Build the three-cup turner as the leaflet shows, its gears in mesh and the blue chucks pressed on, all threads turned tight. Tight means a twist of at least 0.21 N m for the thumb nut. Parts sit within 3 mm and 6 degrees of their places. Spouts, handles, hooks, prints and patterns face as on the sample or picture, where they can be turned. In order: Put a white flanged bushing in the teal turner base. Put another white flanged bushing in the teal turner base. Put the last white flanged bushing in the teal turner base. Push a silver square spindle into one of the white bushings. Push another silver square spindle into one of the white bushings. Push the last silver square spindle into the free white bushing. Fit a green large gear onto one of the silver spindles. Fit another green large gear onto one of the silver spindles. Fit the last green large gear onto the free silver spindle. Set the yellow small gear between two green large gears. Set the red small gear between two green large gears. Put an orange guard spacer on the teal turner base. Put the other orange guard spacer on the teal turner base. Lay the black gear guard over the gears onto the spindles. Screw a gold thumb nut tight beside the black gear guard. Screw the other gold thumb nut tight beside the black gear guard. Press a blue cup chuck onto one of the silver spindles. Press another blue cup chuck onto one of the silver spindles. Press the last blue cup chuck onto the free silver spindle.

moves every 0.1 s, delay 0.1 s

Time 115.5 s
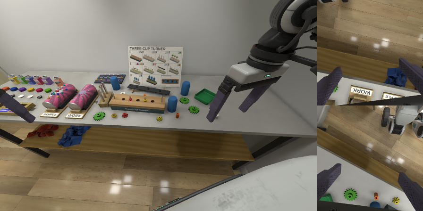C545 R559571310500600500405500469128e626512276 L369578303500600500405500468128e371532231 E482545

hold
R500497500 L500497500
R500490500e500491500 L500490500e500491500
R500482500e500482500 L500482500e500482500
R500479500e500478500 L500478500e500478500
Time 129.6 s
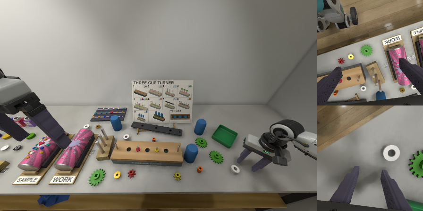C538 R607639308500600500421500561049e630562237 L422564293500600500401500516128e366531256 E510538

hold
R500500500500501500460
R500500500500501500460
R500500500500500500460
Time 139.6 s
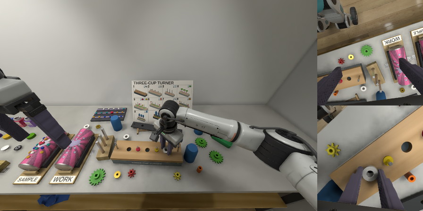C538 R510629322500600501432500573033e576563287 L422564293500600500401500516128e366531257 E510538

R500508500
R500502500500500500513
R500500500
hold
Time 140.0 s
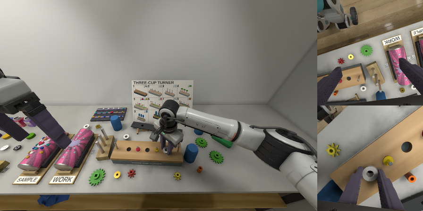C538 R510628321500600500432500573033e576563286 L422564293500600500401500516128e366531256 E510538

hold
hold
hold
R500499499 L500501501500500500460
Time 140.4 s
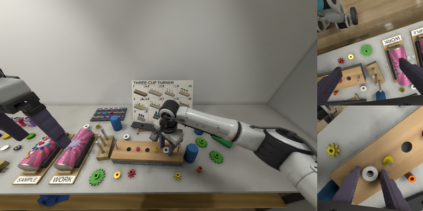C538 R510628322500600500432500573046e576563286 L422564293500600500401500516128e366531256 E510538

R502491497 L502504504500499500460
R505483493 L504510509500497500460
R514478481 L508520516500495500460
R522475469 L512528523500494500460
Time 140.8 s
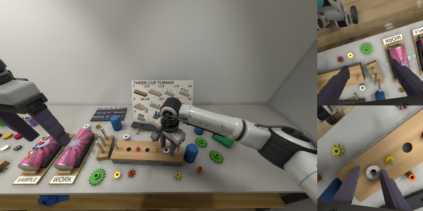C538 R512623319500600500432500573046e578561286 L424567296500600500401500513088e367531257 E510538

R527474463 L515532528500493500461
R528475462e535484489 L516534530501492500500e508492518
R528475463e533481488 L515535530501491500500
R529474463e532478486 L515535530501491500500
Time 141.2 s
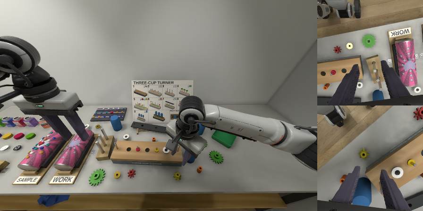C538 R523612303500600501432499573046e593556282 L430582308500600499400500502049e369528264 E510538

R531474465e533474483 L516535531501492500500
R533474468e533477479 L516535531501492499500
R535473470 L516535531501491499500
R537473472 L515535531501491500500
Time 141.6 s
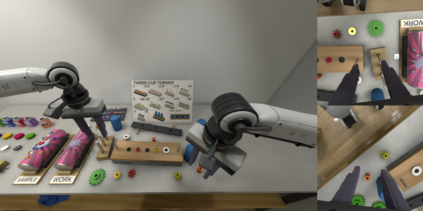C538 R537600288500600501432499573046e608547274 L437598321500600499401500489049e376527275 E510538

R539473473e535476464 L516535531501491500500
R539473474e532474459 L516535531501492500500
R539473476e529484456 L516535531501492500500
R540474479e526491453 L515535531502491499500
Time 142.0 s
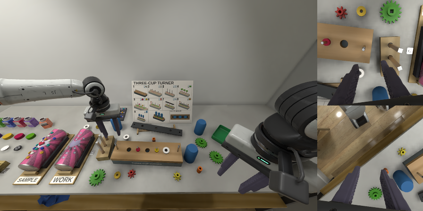C538 R554588277500600501432499573046e623538258 L444614335499600499403499476049e386528288 E510538

R542474483e522493451 L515533529502492499500
R544473485e519496449 L514529526501493500500
R545473486e514498451 L510521520501494500500
R543475488e509498456 L506513513
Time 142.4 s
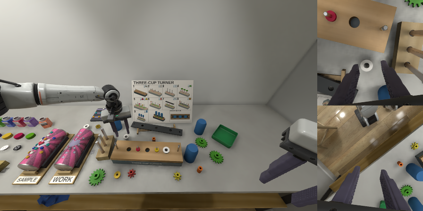C538 R573576269500600501432499573046e634534236 L450627347500600499406499465049e397534298 E510538

R533481491e505500469 L503506506
R522488495
R517491497 L500500501500499500500
R517491496e500497485
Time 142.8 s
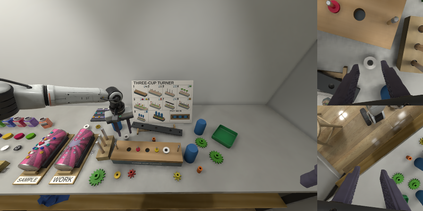C538 R586569266500600500432500573046e636535221 L451630349500600500407500463049e400536300 E510538

R516490496e499491482
R514491497e499491485
R511494497e499495488
R510495498e498494490
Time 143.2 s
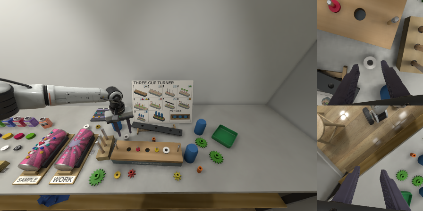C538 R593565264500600500432500573046e637532214 L451630349500600500407500462049e400536300 E510538

R506497499e499496494
R502499499500500500500
hold
hold
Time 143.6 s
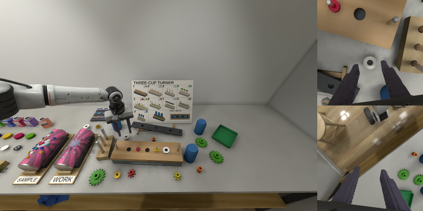C538 R595564263500600500432500573046e636531211 L451630349500600500407500462049e400536300 E510538

L500506500
L500513499
L500518499
L501517500
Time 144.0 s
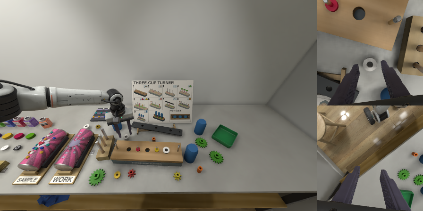C538 R595564263500600500432500573046e636531211 L451634349500600500407500462049e401537301 E510538

L501513500
L500507500
L499503500
hold
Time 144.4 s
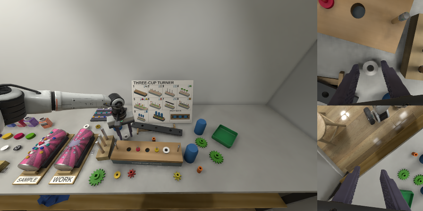C538 R595564263500600500432500573046e636531211 L451638349500600500407500463049e402540301 E510538

hold
L500500500500500500460
L500500500500500500460
L500500500500500500460
hold
L500500500500500500469
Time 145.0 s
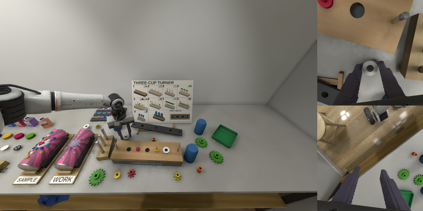C538 R595564263500600500432500573046e636531211 L451639349500600500407500463031e402540301 E510538

hold
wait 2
L503489498
L506478496500498500500
L513467490500495500500
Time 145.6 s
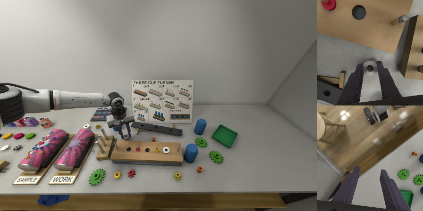C538 R595564263500600500432500573046e636531211 L452635348500600500407500462031e402539301 E510538

L520461484500493500500
L525463481500492500500e505479501
L528470479499491500500e508480502
L532480475499491500500
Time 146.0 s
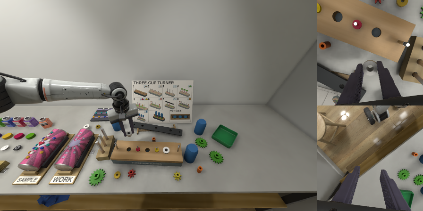C538 R595564263500600500432500573046e636531211 L461620341500600501412500452031e401531300 E510538

L537489472499490500500
L540495470499489500500
L539501470500489500500
L532510475500491499500
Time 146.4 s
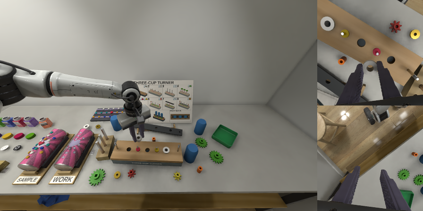C538 R595564263500600500432500573046e636531211 L477615329499600500421499439031e409526304 E510538

L524517482499493499500
L513513491
hold
hold
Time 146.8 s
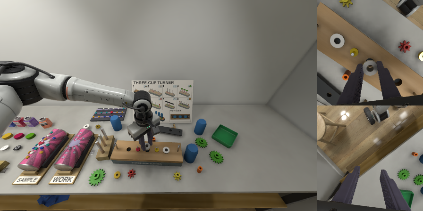C538 R595564263500600500432500573046e636531211 L486620322500600499426499432031e417528307 E510538

hold
hold
L500503500501499500500
L500507500
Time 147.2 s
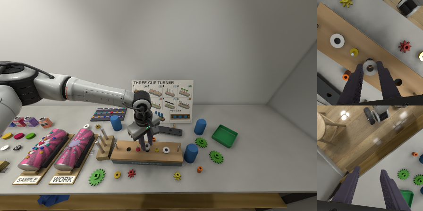C538 R595564263500600500432500573046e636531211 L486620322500600499427499432031e417528307 E510538

L500508500
L500507501
L500506500
L500505500
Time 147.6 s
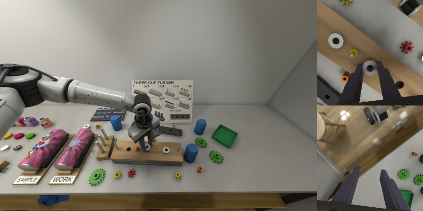C538 R595564263500600500432500573046e636531211 L486623322500600500427500432031e417530307 E510538

L500504500
hold
hold
L500501500
Le502497500
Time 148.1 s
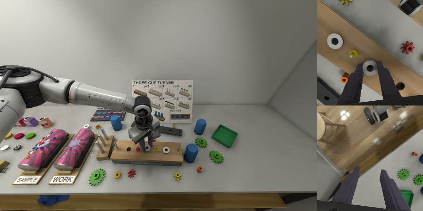C538 R595564263500600500432500573046e636531211 L486625322500600500427500432031e417531308 E510538

hold
hold
L500502500
L500503500
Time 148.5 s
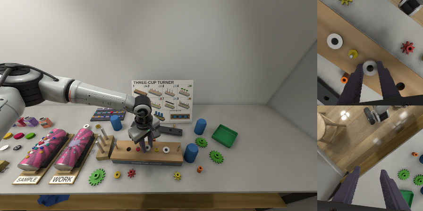C538 R595564263500600500432500573046e636531211 L486624322500600500427500432031e418530308 E510538

L500505500
R500500501 L500507500
L500509500
L500510500
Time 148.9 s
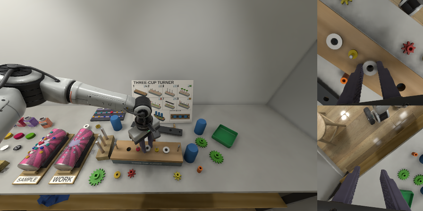C538 R595564264500600500432500573046e636531211 L486626322500600500427500432031e418530308 E510538

L499511500
R500500500 L500511500
L500511500500500501500
L500513500
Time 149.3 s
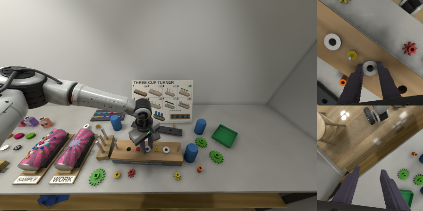C538 R595564264500600500432500573046e636531211 L486628323500600500427500432031e418532308 E510538

L499515500
hold
hold
L500508499
L500501499499501500514
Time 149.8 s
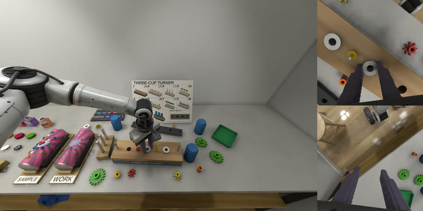C538 R595564264500600500432500573046e636531212 L486628323499600501427500431031e419532309 E510538

L500500499
hold
hold
hold
